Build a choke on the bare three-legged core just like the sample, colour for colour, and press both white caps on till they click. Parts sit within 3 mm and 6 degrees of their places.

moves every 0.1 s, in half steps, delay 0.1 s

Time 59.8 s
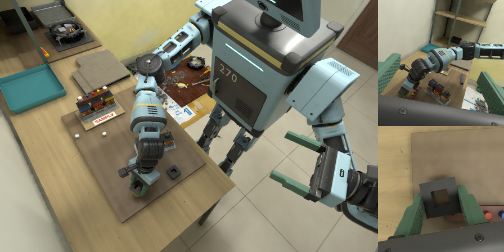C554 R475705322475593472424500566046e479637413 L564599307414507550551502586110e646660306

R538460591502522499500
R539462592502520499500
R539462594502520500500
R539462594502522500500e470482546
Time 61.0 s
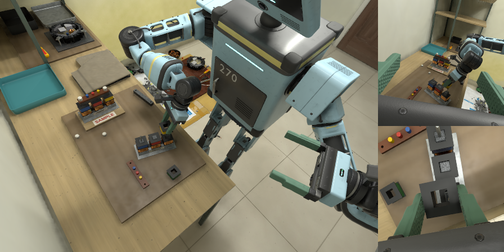C554 R497683377466593484458501591046e461631441 L564599307414507550551502586110e646660306

R502546500e504518501
R500544500500500500500
R500526500
hold
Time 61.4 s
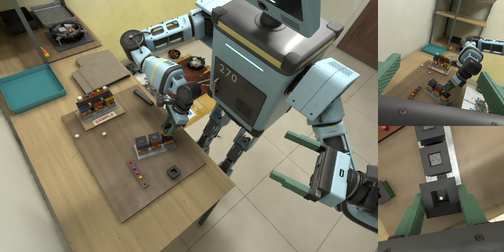C554 R498693381466593485461500592046e461635442 L564599307414507550551502586110e646659306

R500500500
hold
hold
R500504500
R501508502
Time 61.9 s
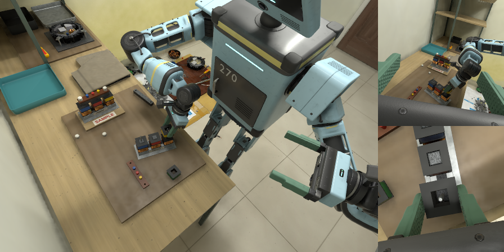C554 R498694381466593485461500592046e462636442 L564599307414507550551502586110e646659306

R501510502
R500510500
R500512500
R500512500
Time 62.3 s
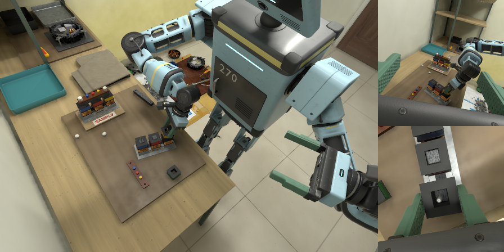C554 R498696381466593485461500592046e462637443 L564599307414507550551502586110e646659306

R500510500
R500510500
R500510500
R500510500
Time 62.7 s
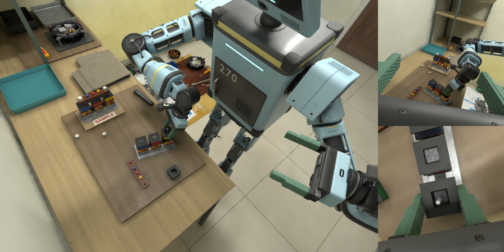C554 R498699381466593485461500592046e462638443 L564599307414507550551502586110e646659306

R500510500
R500512500
R500510500
R500510500
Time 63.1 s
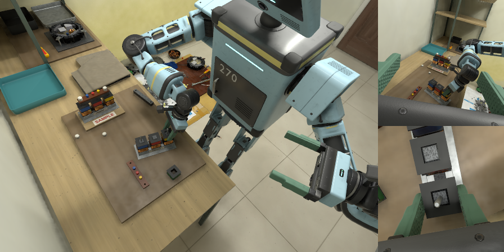C554 R498701381466593485461500592046e463640443 L564599307414507550551502586110e646659306

R500510500
hold
hold
R500502500500500500513
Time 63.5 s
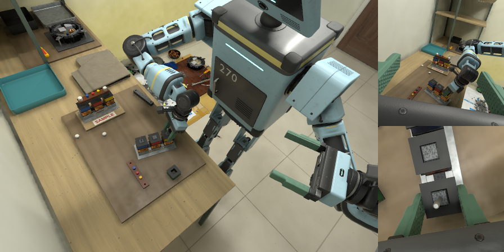C554 R498702381466593485461500592046e463640443 L564599307414507550551502586110e646659306

R500500500
hold
hold
hold
hold
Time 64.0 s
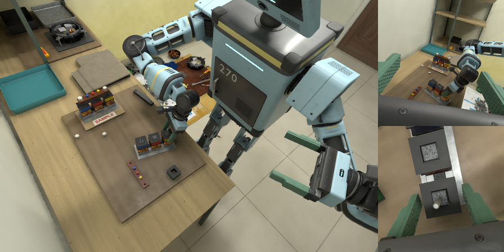C554 R498703381466593485461500592059e463640443 L564599307414507550551502586110e646660306

R500476500500502500500
R500450500500506500500
R499424504500516500500e493462488
R498412510500526498497e489442485
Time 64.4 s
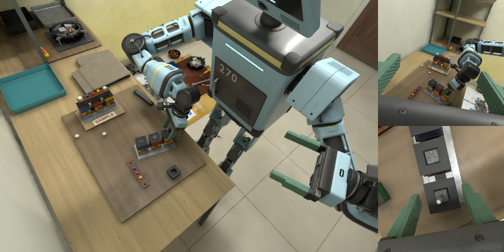C554 R498695381466593486464501593059e462638443 L564599307414507550551502586110e646659306

R481426535500532498500e481426510
R466456566501534496500e476444550
R452490587501536496500e476480583
R448516594500536498496e482504599
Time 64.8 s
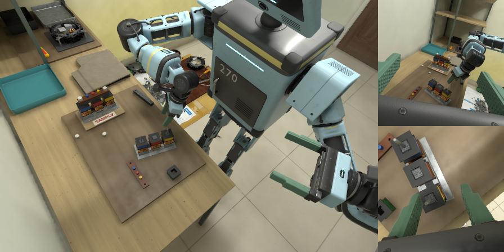C554 R493682390465594494487501599056e458626446 L564600307414507550551501586110e646659306

R448528596500536498500e491508607
R450528595500534498500
R450528595500534498500
R451528593500534498495
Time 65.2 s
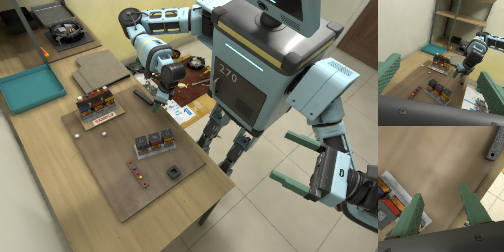C554 R483687409466594502510501599052e456627469 L564599307414507550551502586110e646660306

R450528595500536498500
R448526594500536498500e527488607
R451526593500534498500e532482598
R451528591499534498496
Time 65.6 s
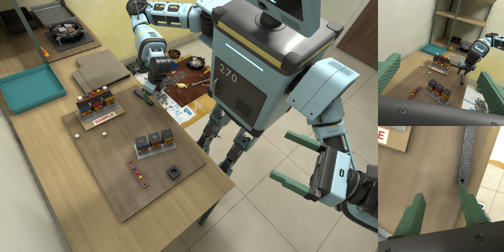C554 R471694431470595512539501592047e460626493 L564599307414507550551502586110e646660306

R454538588499534498500
R459544576500532498500
R473550551500526498500
R488548524500518500500
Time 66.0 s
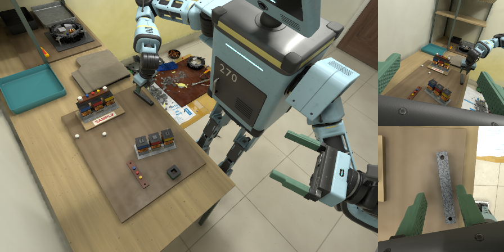C554 R461702449476595518560500580043e468624511 L564599307414507550551502586110e646660306

R496530507500508500500
hold
R500500498500500500500
hold
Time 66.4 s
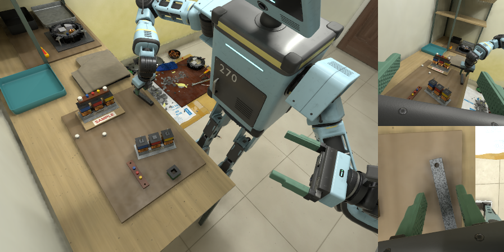C554 R460708451477595519564500576043e468626512 L564599307414507550551502586110e646660306

R500502500
R502518499
R504536499
R504544499
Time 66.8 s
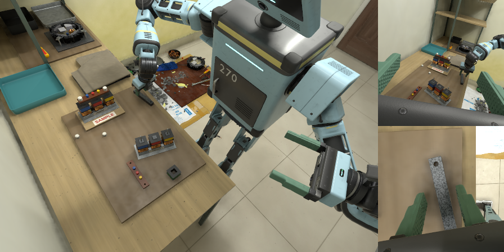C554 R461710450477595519564500576043e468626511 L564599307414507550551502586110e646659306

R502542500
R500526500
hold
hold
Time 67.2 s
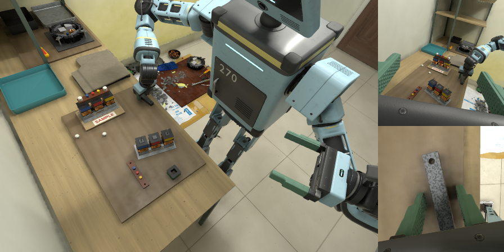C554 R461717450477595519565500576043e467630508 L564599307414507550551502586110e646660306

R500500500500500500467
hold
hold
hold
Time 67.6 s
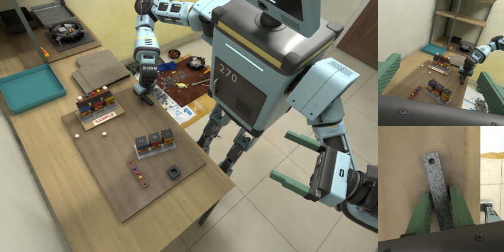C554 R461717450477595519564500576020e467630508 L564599307414507550551502586110e646659306

hold
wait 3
R501478494500496500500
R504454483500488500500e496482499
R511438453500476500500e486482482
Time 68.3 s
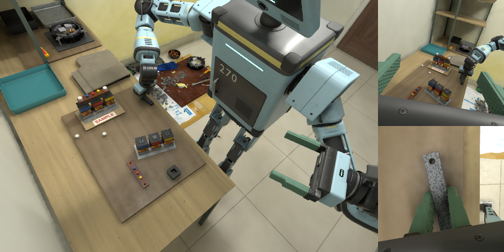C554 R461716450477595519564500577020e467629509 L563600307414507550551501586110e646660306

R520436427500468500500
R524442409500464500500
R524450403500464500500
R524454399500462500500
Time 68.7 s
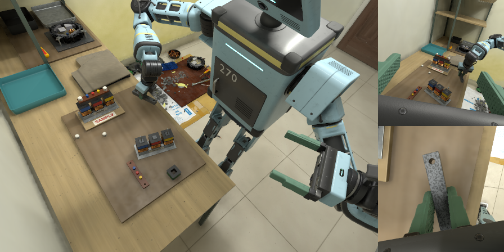C554 R465703436473595514545500589020e463627501 L564599307414507550551502586110e646659306

R527456397500462500500e471494407
R529458398500462500500e476490404
R527458396498462500500e482488405
R527460396498462500500e488488406
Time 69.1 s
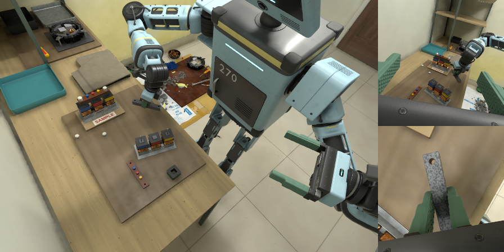C554 R471694415470595506518500598020e457627481 L564599307414507550551502586110e646659306

R527460396500462500500e494486406
R529460398500462500500e502484408
R529462396498462500500e505482411
R529470396498464500500e511486414
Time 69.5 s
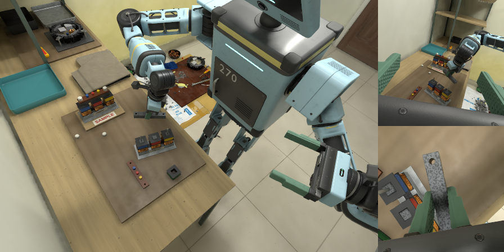C554 R477686392470595497490500599020e456624461 L564599307414507550551502586110e646659306

R528480402500466500500e515490419
R521498423498472500500e515498440
R514518452498478500500
R507522479500488500500
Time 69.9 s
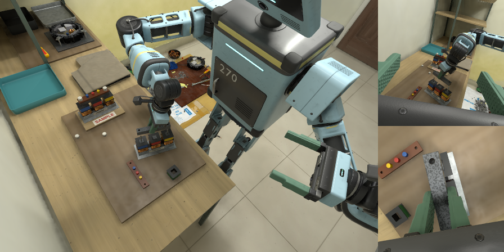C554 R483682372472595490466500594020e459622444 L564599307414507550551502586110e646659306

R501512494
hold
hold
hold
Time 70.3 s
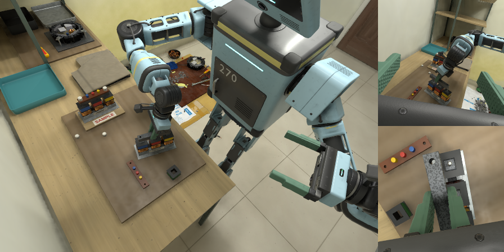C554 R483686369472595488461500592020e459624441 L564599307414507550551502586110e646660306

R500500502
R499500506
R500498510
R499498512
R499498512
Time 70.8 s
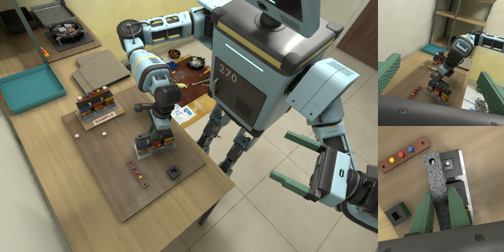C554 R483686370472595488461500592020e459624442 L564599307414507550551502586110e646660306

R499500512
R497500512
R497498512
R499498512
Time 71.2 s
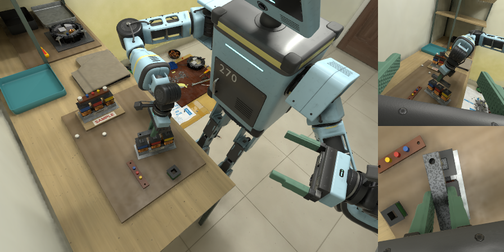C554 R483686372472595488461500592020e458624445 L564599307414507550551502586110e646660306

R500500508500502500500
R499504504
R500506500
R500508500
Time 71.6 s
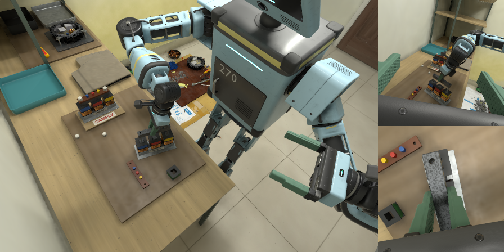C554 R482687374472595489461500592020e458625446 L564599307414507550551502586110e646660306

R502508500
R500510500
R500510500
R500508500
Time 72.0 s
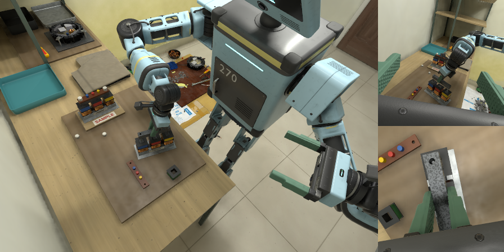C554 R482689374472595489461500592020e458626446 L564599307414507550551502586110e646660306

R500508500
R500510500
R500510500
R500510500
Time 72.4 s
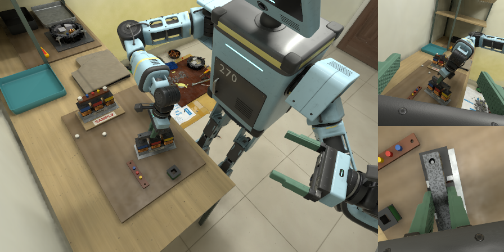C554 R482691374472595489461500592020e459627446 L564599307414507550551502586110e646660306

R500508500
R500510500
R500510500
R500510500
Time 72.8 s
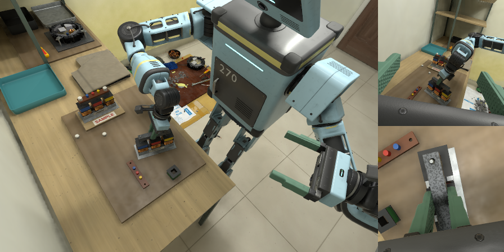C554 R482694374472595489461500592020e459629446 L564599307414507550551502586110e646660306

R500508500
R500508500
R500508500
R500506500
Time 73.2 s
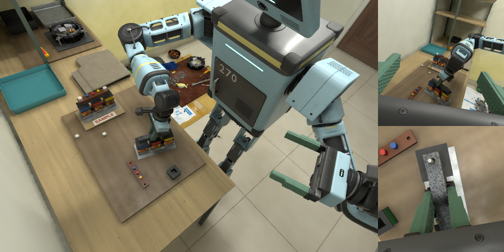C554 R482697374472595489461500592020e459630446 L564599307414507550551502586110e646660306

hold
hold
R500504500500500500512
R500500500
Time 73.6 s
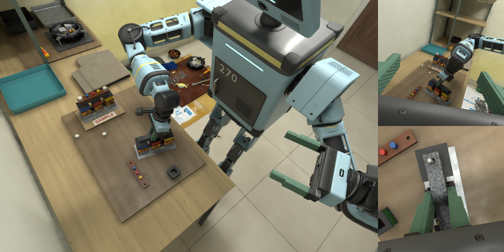C554 R482697374472595489461500592020e459630446 L564600307414507550551502586110e646660306

hold
hold
hold
hold
hold
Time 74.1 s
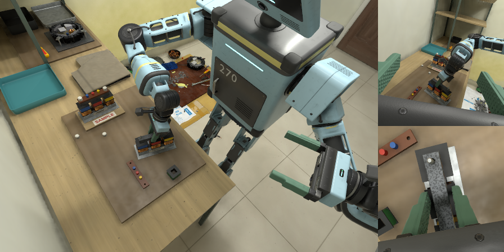C554 R482697374472595489461500592032e459630446 L564599307414507550551502586110e646660306

R500480500e498482500
R500458500500504500500
R499448496499516498500
R496454491499528496500
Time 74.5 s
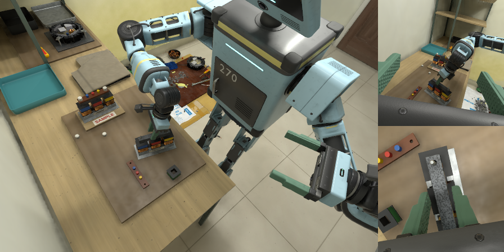C554 R482691374472595489464500593032e459627446 L564599307414507550551502586110e646659306

R487460478499534496500
R484472465501536496505
R479484458501536496500
R478494454499536496504
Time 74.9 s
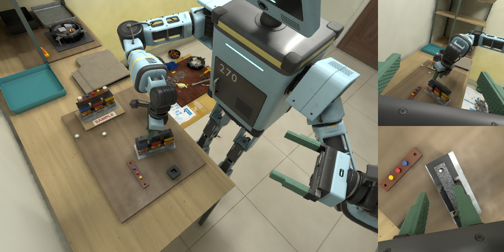C554 R480684368473596496489501599037e460625441 L564599307414507550551502586110e646660306

R478504454499536498500
R478510454499536498503
R478514454499536496500
R480518456499536496504
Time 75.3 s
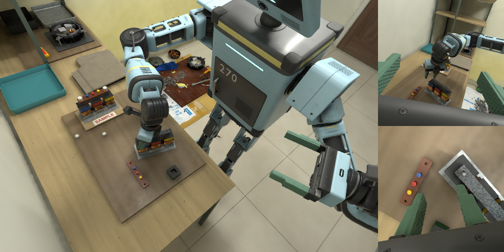C554 R475685358475597502516502599044e464626432 L564599307414507550551502586110e646659306

R481524458499536498500
R483528461499536498500
R484534463497536497500
R485540468497536497500
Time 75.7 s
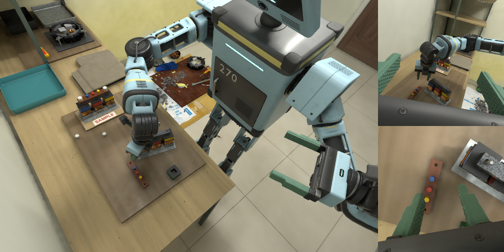C554 R471690349480598508542501591048e470629422 L564599307414507550551502586110e646659306

R490546475499536496500
R493550480499536496503
R495550486499534498500
R498550493499532498500
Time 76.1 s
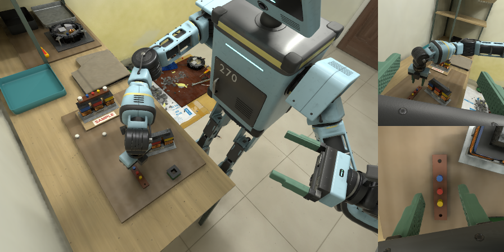C554 R469700344485598512565501576051e477634415 L564599307414507550551502586110e646659306

R499542496499526498500
R500532498498518500500
R500516498500510500500
R500506502
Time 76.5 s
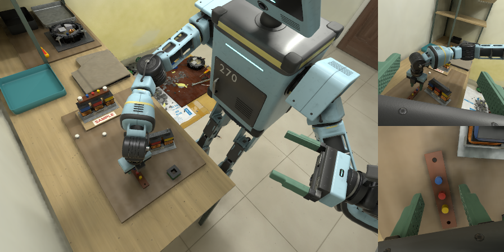C554 R469708343489598513578500563051e481639412 L564599307414507550551502586110e646659306

hold
R500500500
R500504500
R498520500
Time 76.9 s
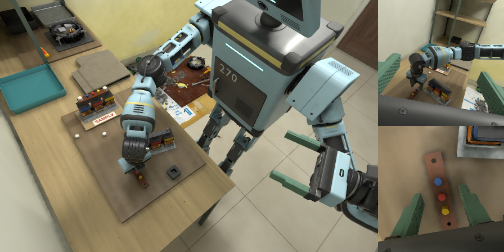C554 R468709343489598514578500563051e482639411 L564599307414507550551502586110e646659306

R499536498
R499544498
R500542500
R500526500
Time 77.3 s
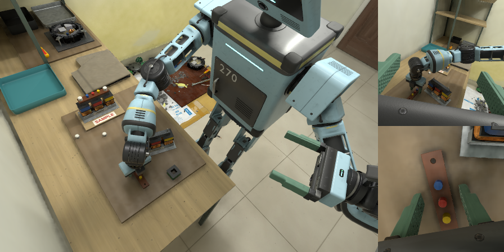C554 R468716343489598514578500563051e485642410 L564600307414507550551502586110e646660306

hold
hold
R500502500500498500466
hold
